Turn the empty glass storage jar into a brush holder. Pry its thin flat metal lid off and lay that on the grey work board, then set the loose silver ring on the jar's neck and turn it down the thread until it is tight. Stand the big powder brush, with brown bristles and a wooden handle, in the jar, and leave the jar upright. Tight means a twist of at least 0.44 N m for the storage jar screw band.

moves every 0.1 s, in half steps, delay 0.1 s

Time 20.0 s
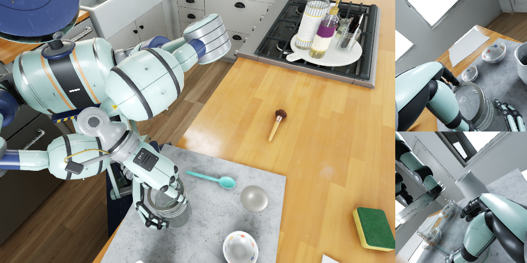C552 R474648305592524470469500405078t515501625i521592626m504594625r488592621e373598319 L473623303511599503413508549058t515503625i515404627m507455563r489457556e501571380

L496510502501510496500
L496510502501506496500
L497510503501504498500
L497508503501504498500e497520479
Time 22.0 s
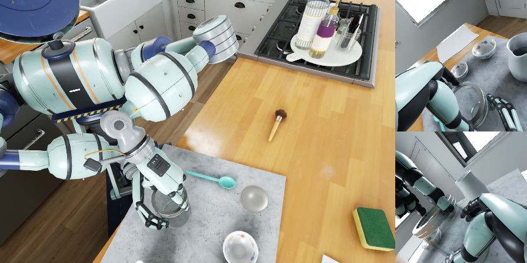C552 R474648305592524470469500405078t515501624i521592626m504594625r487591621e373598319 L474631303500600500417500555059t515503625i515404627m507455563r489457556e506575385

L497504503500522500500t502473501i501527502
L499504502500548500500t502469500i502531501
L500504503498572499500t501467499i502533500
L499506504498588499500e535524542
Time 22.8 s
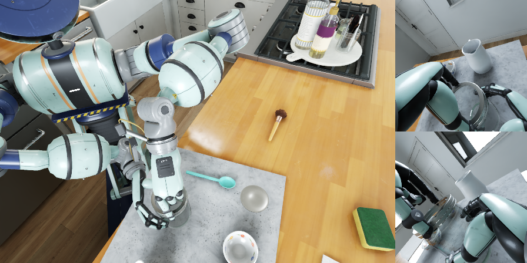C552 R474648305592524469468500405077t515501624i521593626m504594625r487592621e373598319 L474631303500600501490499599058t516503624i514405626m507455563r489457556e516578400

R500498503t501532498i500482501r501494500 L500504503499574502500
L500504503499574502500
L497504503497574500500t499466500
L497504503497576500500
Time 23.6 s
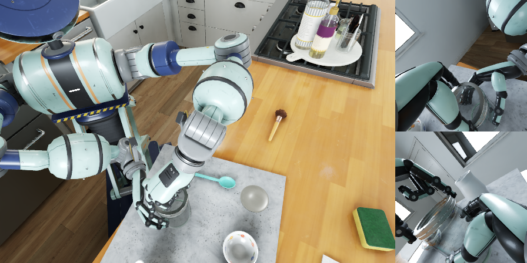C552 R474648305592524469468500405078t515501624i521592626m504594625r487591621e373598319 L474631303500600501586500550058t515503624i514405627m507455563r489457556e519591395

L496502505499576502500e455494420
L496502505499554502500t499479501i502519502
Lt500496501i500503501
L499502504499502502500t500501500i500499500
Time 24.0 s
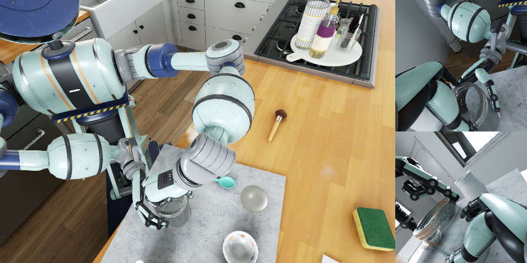C552 R474648305592524469468500405078t515501624i521592626m504594625r487591621e373598319 L474632303500600500600500505059t515504624i515405627m507455563r489457556e513590383

L499502504499492502500
L499502504500482500500i500501500
L499502504502460501500t501500501i499500500
L500500503500438500500t501502500i499497499
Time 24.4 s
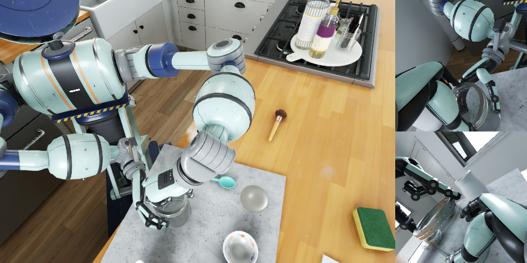C552 R474648305592524470469500405078t515501624i521592626m504593625r487591621e373598319 L473632303500600500599500515063t514507624i515404626m507455563r489457556e514590385

L502498504500418500500t501505499i500492498m500501505r500502504
L500498506500412500500t501505498i501490497m500502507r501503506
L499498504500416500500t501504499i501490497m500502508r501502508
L496496502499422502500t500501500i501496499m500500506
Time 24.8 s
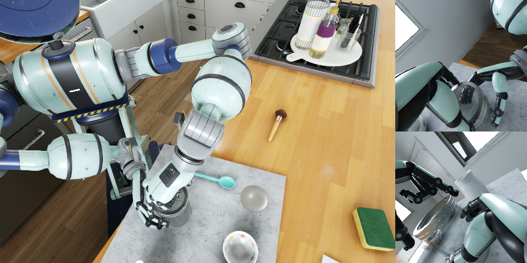C552 R474648305592524470469500405078t515501624i521592626m504593625r487591621e373598319 L474632303500600500573500568071t515512623i515396624m507457568r490460560e518586397

Rt503533498i499482500 L495496503499426502500m499499504r500500504e475438511
L496496505500428500500m499499503
L497496503500430500500i500501500
L497498503502430501500m500500501r500500501
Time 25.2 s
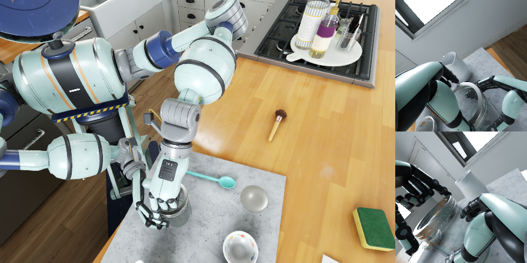C552 R474648305592524469468500405078t515501624i521592626m504593625r487591621e373598319 L474632303500600500527500596073t515513623i516394624m506456573r490460565e514573404

L497498503502430501500
L497498503500430500500e444452461
L497498503500426500500e466486448
L499500504500418500500e481512432
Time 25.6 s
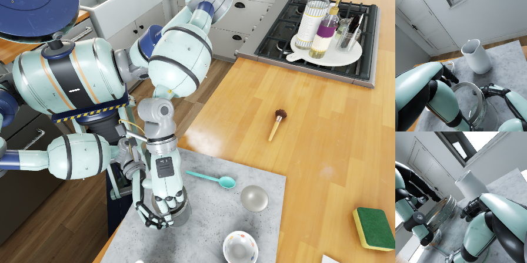C552 R474648305592524469468500405078t516500624i521592626m504593626r487591621e373598319 L474632303500600500476500597072t515513623i515395624m506456574r490460566e503558403

L500500503500412500500e483524421
L500500503500422500500e483528421
L497498503502440501500t500498501i500509502e484526429
L499498504502460501500t500495502i500511502e488522446
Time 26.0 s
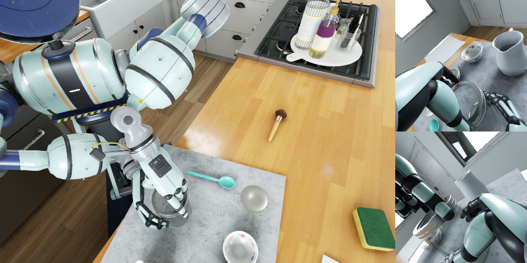C552 R474648305592524469468500405078t516500624i521592626m504593626r487591621e373598319 L474632303500600499426501567072t515513623i515395624m506456574r490460566e500561393

L500500506500476500500t500491501i500510501e494522458
L499500504500488500500t500489501i500502500
L497498503500498500500t499491500i499502500
L497498503500506500500t500490502i500516502m500500499r500500499e504520483
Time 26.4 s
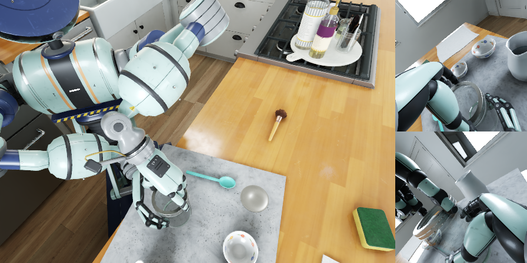C552 R474648305592524470469500405078t515500624i521592626m504593626r487591621e373598319 L474632303500600499416500555059t515504624i516402625m506456574r490460566e499563387

L499498504500518500500t501480503i501530501m500500497r500500497e519532490
L500498506500538500500t501471502i502538499e534540503
L500500506500558500500t500468501m500500497r500500497
L500500503500578500500t499467500i502536497m500500497r500500497
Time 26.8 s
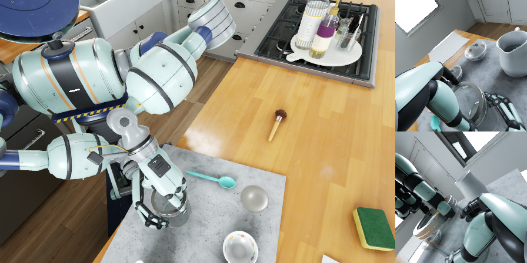C552 R474648305592524469468500405078t515500624i521592626m504593626r487591621e373598319 L474632303500600500429500570057t517503625i515406625m506456571r490460563e504567390

L500500503500588500500m500500497
L499500504499590502500m500500497r500500497
L499500504497586500500t498467500i503535498m500500497r500499497
L500500503497580500500
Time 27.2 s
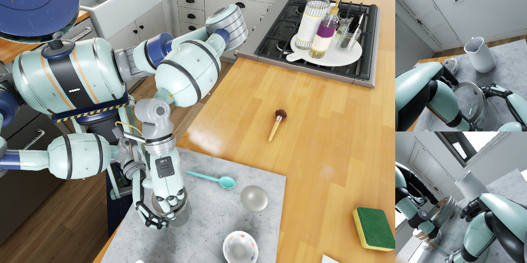C552 R474648305592524469468500405078t515500624i521592626m504593626r487591621e373598319 L474632303500600500483500599057t517503625i514406625m506456568r490460560e514575400

L500500503499576502500m500500497r500499497
L500500503499572502500
L500500503497572500500e507544470
L500498503497574500500t498467500m500499498r500499499
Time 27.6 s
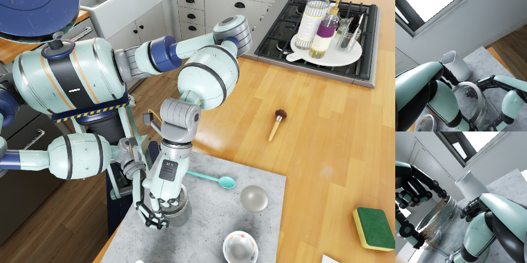C552 R474648305592524469468500405078t515500624i521592626m504593626r487591621e373598319 L474632303500600501538499593057t516503625i515406625m506456565r490459557e519583403

L500498503499578502500
L499500502499582502500
L499500502497574500500
L497500503497556500500
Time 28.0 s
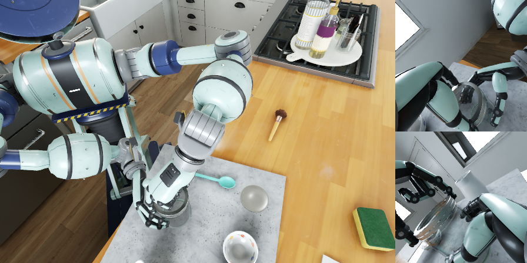C552 R474648305592524469468500405077t515500624i521592626m504593626r487591621e373598319 L474632303500600501578500563058t516503625i515406625m506455563r490458556e519590396

L497500503499542502500t494467500i504535498r500499500e476498448
Rt500533497i500483500r500494501 L497500503500536500500t491467500
L497498503500534500500e473492451
L497498503499536502500t489467500i506536498
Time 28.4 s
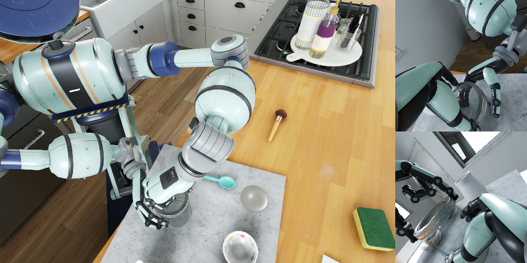C552 R474648305592524468467500406077t516501624i521592626m504593625r487590621e374598319 L474632303500600500595500531057t520503625i513406625m506455563r490457556e517590390

L499498504499532502500
L498500506500524500500t488467499
L498500506500518500500
L499500504500516500500t486466499
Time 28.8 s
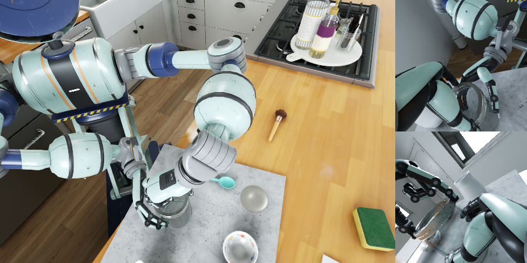C552 R474648305591525467466500406077t516501624i521592626m504593625r487590622e374598319 L474632303500600500599500514057t520503625i513407625m506455563r490457556e514589386

R500498503 L497500503500516500500
L497500503502516501500
L497500503502514501500t486467499
Rt498532497i500481500r501495500
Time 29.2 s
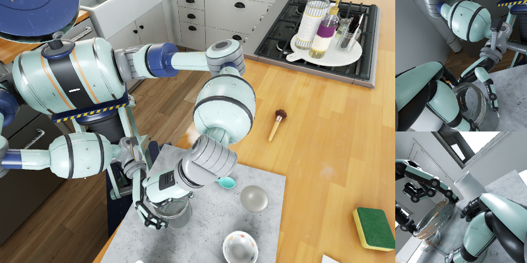C552 R474648305591525467466500406077t517502625i521592626m504593625r487590622e374598319 L474632303500600501600500506057t518503625i514407625m506455563r490457556e513590383

L499500504499506502500
L499500504
Lt486466499
L497498503500504500500t493482501i503520500
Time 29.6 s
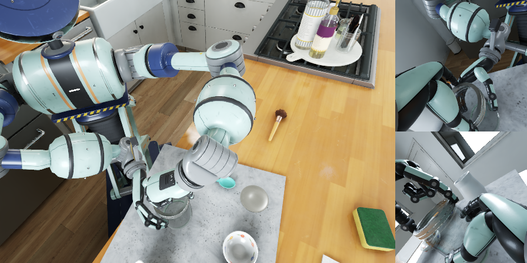C552 R474648305591525467466500406077t517502625i521592626m504593625r487590621e374598319 L474632303500600500600500505058t516504625i514407626m506455563r490457556e513590383

L497498503500502500500t499498500i500502500
Rt498518500i500490501m500495500r500497500 Lt501500500i500499500
R500498503500492500500t500502500i500499500m500499500r500499500 L499498504500506500500t500500501
Rt501500500i500501500m500501500r500501500 L499498504500506500500i500499501
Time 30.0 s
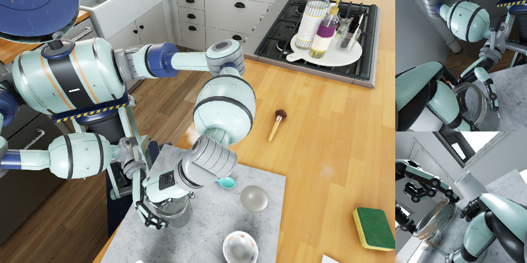C552 R474648305592524469468500405077t516501624i521593626m504594625r487591621e374598319 L474632303500600500600500505061t518506624i514405625m506455563r490457556e513590383

R499498502498498499500t501499500 L497498503500504500500t499499500i500499500
Ri500501500m500501500r500501500 L498492506t499501500i500496500
R500498503500502500500t501500500i500501500m500501500r500501500 L494474513498500499500t498504498i501491498m500501505r500502504
R492496506t500496500i500504500m500505500r500505500 L496456523496496499500t497505498i501491498m500502507r500501505
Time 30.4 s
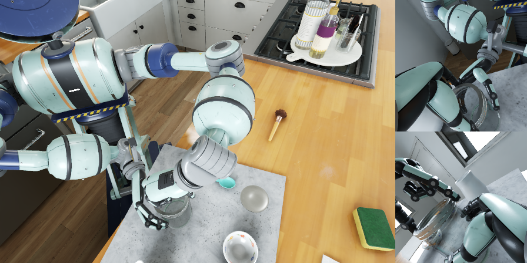C552 R474648305592524470469500405081t516499624i521595626m504595625r487592621e373598319 L474631303500600500600500503065t517508624i514402625m506455563r490457556e513590383

R473490511t500491500i500504501m500508500r500509500 L507448535497490500500m500502508r500501505
R456484515501500498500t499490499i500509499m500510500r500512500 L528444550499476504500t499502500m500500506r500501505
R445480519t499492499r501508500 L554446564501458508500m500499504r500501505
R442478522t499497499i500505498r500506500 L573448572503446513500t500490502i500509502m500499503r500501504
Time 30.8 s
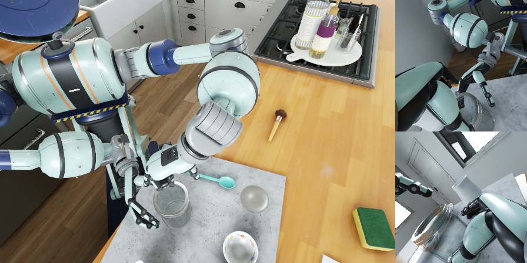C552 R467646306592524469468501405096t516489624i521602625m503604626r487603622e370596318 L478620311499600498599502516072t515513623i515395624m506457572r490459563e516586392

R441476524498500499500r500503500e458478488 L580448575504444514500t500486502i500512502
R440470528500500503500r500502500e455470491 L582450577504444514500t500484501i500514501
R434456536504500511500e446452496 L579452577503442513500t500488500i500512500
R429440547506500518500 L579458577503442513500t500490500i500511500
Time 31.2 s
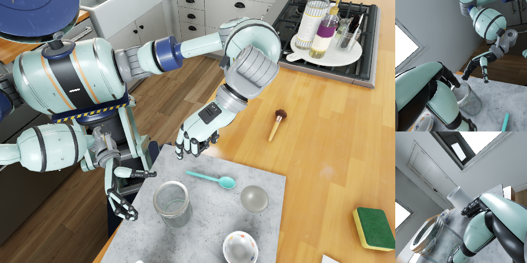C552 R454640312592526470469500405096t515488623i521602626m503606626r487607622e361590316 L495609326490599498582510556050t515498625i515409625m506456574r490459566e524590415

R430426559509500526500 L579468580504444514500t500490500i500511500
R434420562510500529500 L581480578504444514500t500494500i500505500
R439420561510498529500 L581492578505444512500t500496500i500505500
R446430554509498526500 L577504576505444512500t500497500
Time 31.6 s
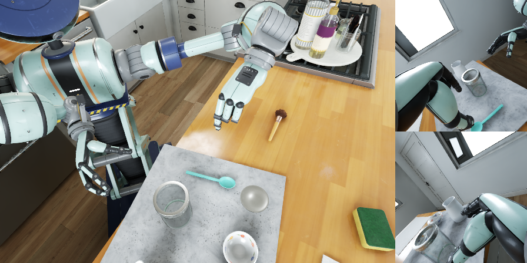C552 R439626323585544472468500405096t515488623i521601626m504606626r487607622e349573320 L513603342482598493550515585035t515488625i515419625m506456574r490459566e527600435

R458444543509500521500 L571514571504444511500
R471462531507500514500e463472516 L570524566503444513500t500500499i500502500
R487480515e478490505 L571534568503442513500t500494499i501508499m500500499r500500499
R498494506500500503500e490506494 L570544569505442512500t500501500i500501500m500500501r500501500
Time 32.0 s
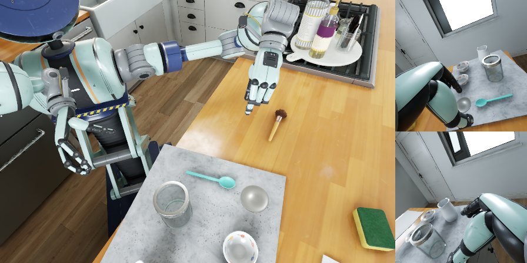C552 R430616331579556475469501405096t515488623i521601626m504606626r487607622e339561326 L529607357477596486508516598031t515485624i515422625m506456574r490459566e526616447

L567552567505444512500t500499500i500499500m500500501
L567560564504444511500m500500501r500500501
L567566567504444511500e475550536
L567572569504444514500
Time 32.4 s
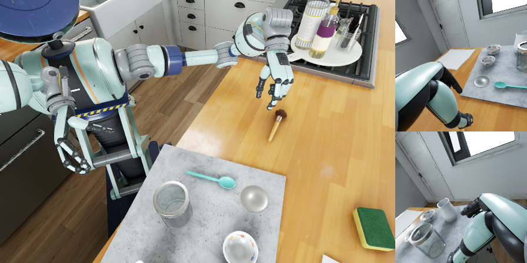C552 R430616331578557475468501405096t515488623i521601626m504606626r487607622e339560327 L544619370476594478464513593029t515484624i515423625m506456575r490460566e521633456

R500498506 L565574568503444513500
L565572565504444511500
L562568560504446511500
L554558554505452509500
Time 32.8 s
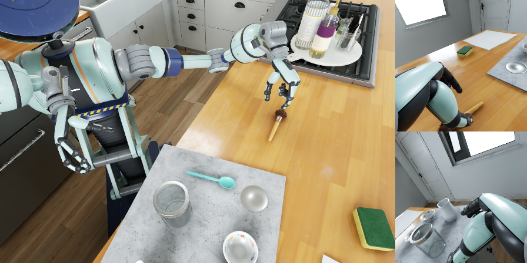C552 R431616331578557475468501405096t515488623i521601626m504606626r487607622e339560327 L559635384478593470429506570029t515484624i515423625m506456575r490460566e513645465

L544548545504462508500e488508514
L528532532502476504500e495498509
L513514516
L502500504500498500500
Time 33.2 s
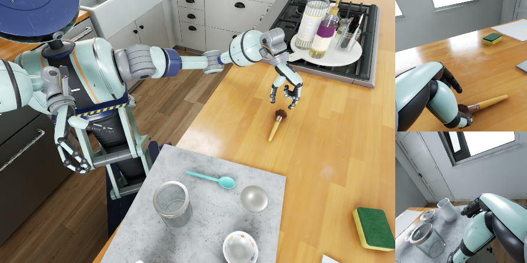C552 R431616331578557475468501405096t515488623i521601626m504606626r487607622e339560327 L568644392481592466414501551029t515484624i515423625m506456575r490460566e508650469

hold
hold
hold
L500522494500498500500t500499500i500501500
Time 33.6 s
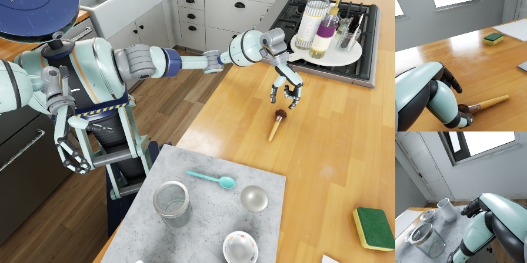C552 R431616331578557475468501405096t515488623i521601626m504606626r487607622e339560327 L568644392481592466414501550029t515484624i515423625m506456575r490460566e508650469

L500546484t500495500i500505500
L500558482
L499556483500500500500t500499500i500501500
L496544489t500495499i500505499m500500499r500500499
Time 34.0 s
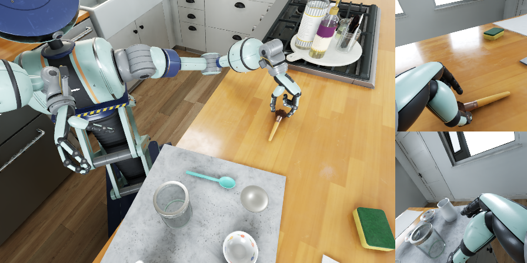C552 R431616331578557475468501405096t515488623i521601626m504606626r487607622e339560327 L568654388481592466413500550023t515480624i515427625m506457575r490460566e506652470

L497528495t500500501i500501500r500501500
L497516497t500497500i500504500r500501500
L497512500t500497501i500503501r500500501
L499506502t500495500i500504500m500500501
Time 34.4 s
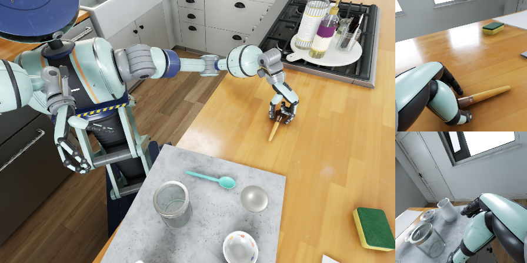C552 R431616331578557475468501405096t515488623i521602626m504606626r487607622e339560327 L568659387481592466413500550021t515479624i515429625m506457574r490460566e504655470

L499506502i500505500
Lt500495500i500506500
Lt500494500i500505500
Li500506500r500500499
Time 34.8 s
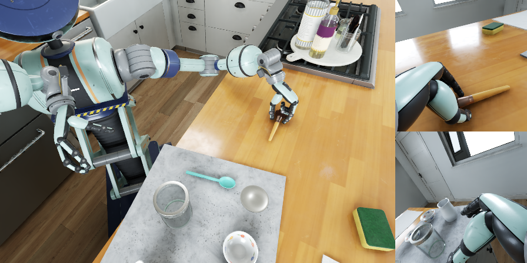C552 R430616331578557474468501405096t515488623i521602626m504606626r487607622e339560327 L567659387481592466413500550016t516477625i515434626m506457574r490460567e504655470

Lt499493500i500506500
Lt499493499i500506500
Lt499492499i501506500
Lt499491499i501506500
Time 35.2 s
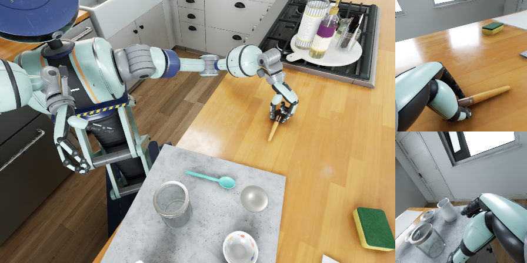C552 R430616331578557474468501405096t515488623i521602625m504606626r487607622e339560327 L567659387481592466413500550010t516473625i516441626m506457575r490460566e504655470

Lt499497499
Lt499491497i501507497m500500499
Lt500485495i502513494m500500497r500500497
Lt501480494i503517492
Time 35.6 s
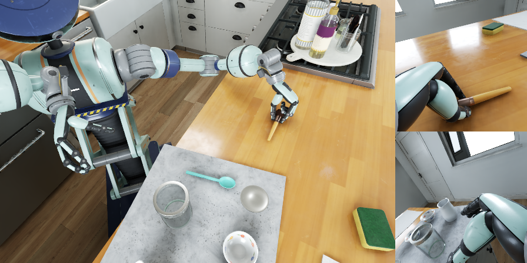C552 R430616331578557475468501405096t515488623i521602625m504606626r487607622e339560327 L567659386481592466413501550006t516471625i516444626m506457574r490460566e504655470

Lt500483495m500500497r500500497
Lt499489497i501507497m500500497r500500497
Lm500500497
Li501508497m500500497r500500497
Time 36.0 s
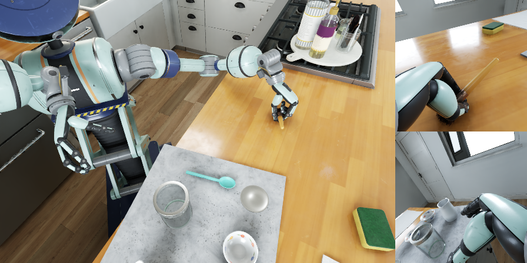C552 R430616331578557475468501405096t515488623i521602625m504606626r487607622e339560327 L567660386481592466413500550000t517463623i517452622m506456570r490460562e504655470

Lt500492497i501506497
Lt500497499i500502499m500500501r500500501
Lt500501500i500500499
L500500503i500499500
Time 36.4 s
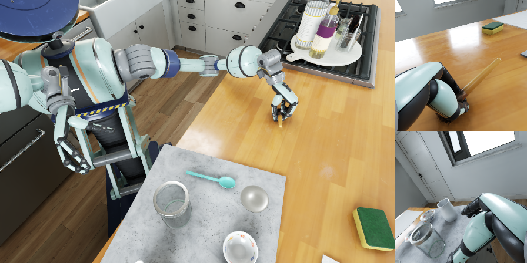C552 R430616331578557475468501405096t515488623i521602625m504606626r487607622e339560327 L567660386481592466413500550000t517463623i517451623m506456568r490460560e504655470

Lt500502500
Lt500502500i500499500
Lt500504500i500497500m500500501
Lt499510501i498489501m500500502r500500501
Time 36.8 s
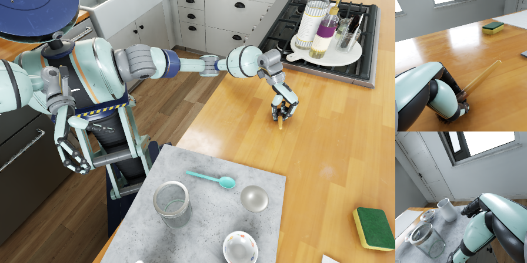C552 R431616331578557475468501405096t515488623i521602625m504606626r487607622e339560327 L568660386481592466413500550000t517464622i517449623m506456569r490460561e504655470

Lt498517501i498483502m500501504r500500503
Lt497520501i498483502r500500504
Lt497519501i499487502m500500502
Lt497514500i499490501m500500501
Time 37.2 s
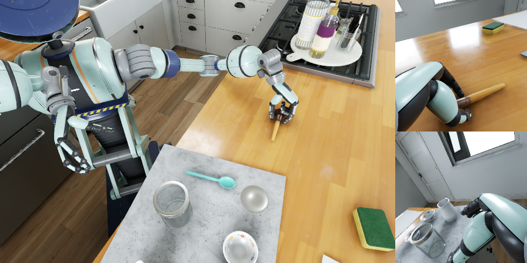C552 R430616331578557475468501405096t515488623i521602625m504606626r487607622e339560327 L567660386481592466413500550019t516480623i516434624m506457573r490460565e504655470

Lt498509501i499492501m500500501r500500501
Lt498504501i499493501m500500501
Lt500495501i500497501
L499502502t500493500i500501500
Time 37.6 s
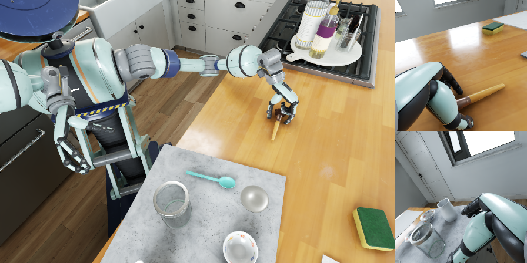C552 R430616331578557475468501405096t515488623i521602625m504606626r487607622e339560327 L567659386481592466413500550032t515489624i515427626m506457574r490460566e504655470

hold
Lt500494500
L499500502t500495500
L500498503t500495500
Li500505499
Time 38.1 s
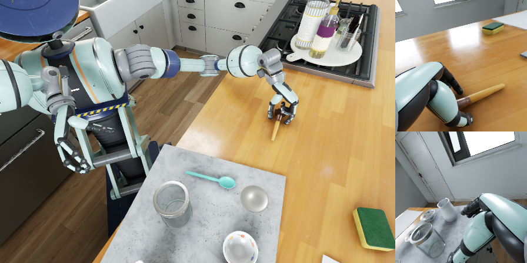C552 R430616331578557475468501405096t515488623i521602625m504606626r487607622e339560327 L567659387481592466413500550026t515483625i515427625m506457574r490460566e504655470

L499496502t500491498i501510498m500500498r500500498
L499496502m500500497r500500497
L499496502t499500500i500496501m500500501r500500501
Lr500500502
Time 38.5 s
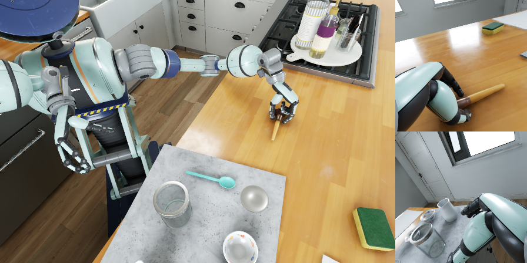C552 R431616331578557475468501405096t515488623i521602625m504606626r487607622e339560327 L567659386481592466413500550013t515474623i516435624m506457572r490460564e504655470

Lt500505501
Li499498500
L500498503500498500500
L499498507500494500500
